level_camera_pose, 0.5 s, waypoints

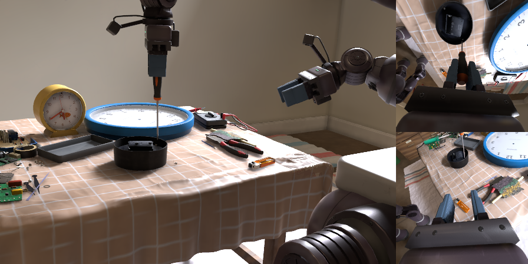R 217 197 1063, -90 42 -6, -7 0 100, 36. L -89 151 1061, 0 100 -1, -17 1 99, 19. Camera 812, 1 27 96, 100 -4 0
R554549516410542494493500600036 L478538515500600499483501599019

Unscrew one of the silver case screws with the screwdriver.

L478538516500600499580500561000
